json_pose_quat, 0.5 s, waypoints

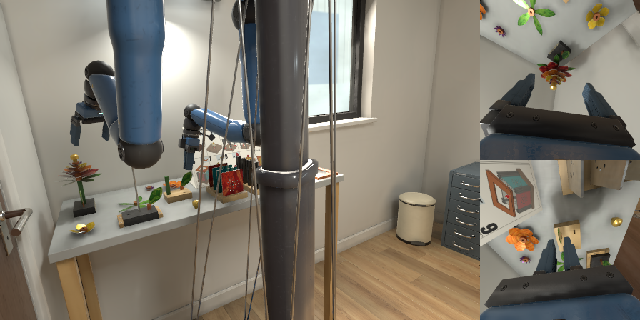R 406 -215 119, 10 18 -98, -86 51 0, 18. L 527 98 286, 50 0 -87, 0 100 0, 94. Base. Camera -355 595 393, 51 -83 -23, -85 -52 -6
{"right": {"position": [0.406, -0.215, 0.119], "rotation": [0.090, -0.494, 0.863, 0.053], "gripper": 0.018}, "left": {"position": [0.527, 0.098, 0.286], "rotation": [0.260, 0.000, 0.966, 0.000], "gripper": 0.094}, "base": [0.000, 0.000, 0.000]}

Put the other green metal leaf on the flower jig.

{"right": {"position": [0.412, -0.205, 0.068]}, "left": {"position": [0.527, 0.099, 0.286]}}
